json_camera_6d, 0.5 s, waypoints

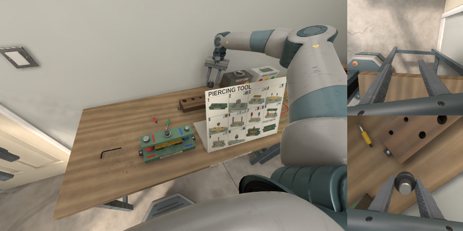R 257 -221 796, 0 66 76, -87 -37 32, 44. L -567 179 399, 0 66 75, -49 -66 58, 60. Base. Head -17 48. Camera 1409, 0 -66 -75
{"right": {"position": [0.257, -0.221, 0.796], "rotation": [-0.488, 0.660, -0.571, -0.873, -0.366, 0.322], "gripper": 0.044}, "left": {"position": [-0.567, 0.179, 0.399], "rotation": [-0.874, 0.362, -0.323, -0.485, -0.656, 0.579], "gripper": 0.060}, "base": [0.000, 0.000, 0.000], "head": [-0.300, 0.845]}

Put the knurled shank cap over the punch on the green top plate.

{"right": {"position": [0.159, -0.223, 0.691], "rotation": [0.336, 0.709, -0.620, -0.942, 0.250, -0.224], "gripper": 0.034}, "left": {"position": [-0.568, 0.179, 0.399], "rotation": [-0.874, 0.363, -0.322, -0.485, -0.656, 0.579], "gripper": 0.060}, "base": [0.000, 0.000, 0.000], "head": [-0.299, 0.845]}
